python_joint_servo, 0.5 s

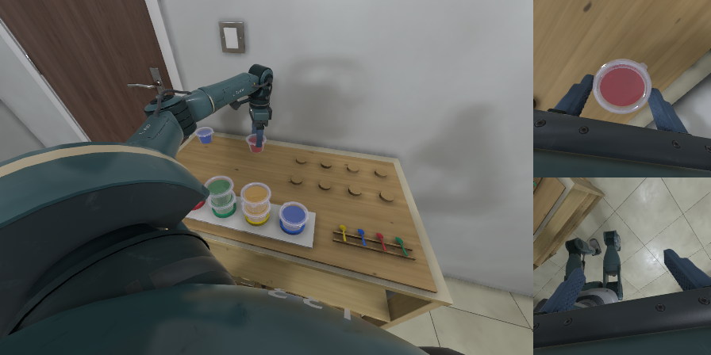R joints 155 64 -113 121 -47 107 -122, 282 -266 337, 0 0 -100, 0 -100 0, 110. L joints 76 60 -68 60 -104 99 -34, 502 526 89, -8 5 -100, 53 85 0, 77. Torso joints 353. Base. Head 45 43. Camera 88 58 466, 52 52 -68, 71 -71 0
right.servo_j([2.712, 1.113, -1.970, 2.119, -0.823, 1.868, -2.121])
right.gripper.move(0.110)
left.servo_j([1.330, 1.041, -1.190, 1.043, -1.815, 1.737, -0.597])
left.gripper.move(0.077)
torso.move(0.353)
base.move(0.000, 0.000, 0.000)
head.move(0.786, 0.752)

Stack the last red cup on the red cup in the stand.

left.servo_j([1.204, 1.510, -1.128, 1.728, -1.610, 1.742, -0.350])
left.gripper.move(0.074)
